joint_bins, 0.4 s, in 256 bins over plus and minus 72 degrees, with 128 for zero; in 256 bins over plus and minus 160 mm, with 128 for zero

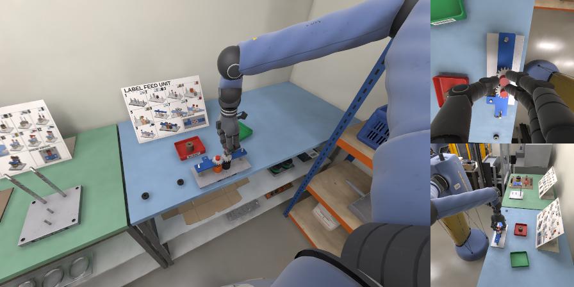R joints 116 46 -119 126 -72 8 -21, 620 -245 139, 0 0 -100, -99 -14 0, 9, tips 0 -16 176, 15 15 178, -15 16 178. Torso joints 705. Base. Camera 134 -32 674, 68 -22 -70, -32 -95 0

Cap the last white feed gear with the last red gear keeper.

128 128 128 129 128 127 129 0 128 126 129 128 130 128 128 130 129 128 128 128 128
